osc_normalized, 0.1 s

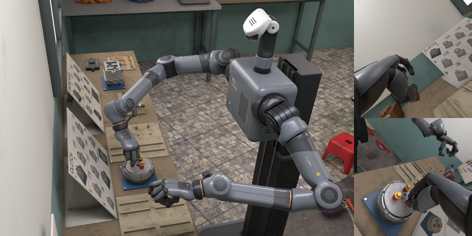R 551 -47 93, -2 5 -100, -32 95 5, 4, tips 17 36 123, 24 55 125, 6 59 125, -13 41 62. L 528 306 198, 64 -12 -75, -74 14 -66, 13, tips 17 -26 108, 26 -67 110, 6 -44 75, -13 -40 67. Base. Camera 731 1221 1154, -23 -80 -55, -97 25 4

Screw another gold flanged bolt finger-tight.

[0.000, 0.001, -0.003, -0.004, -0.002, -0.262, 1.00, 0.000, 0.010, -0.006, -0.003, -0.006, -0.003, 0.000, 0.000, 0.000, 0.000, 0.000, 0.000, 0.000, 0.000, 0.000, 0.000, 0.000, 0.000, 0.72, 0.000, 0.000, 0.000, 0.000, 0.000, 0.000, 0.000, 0.000, 0.000, 0.000, 0.000, 0.000, 0.000, 0.000, 0.000]
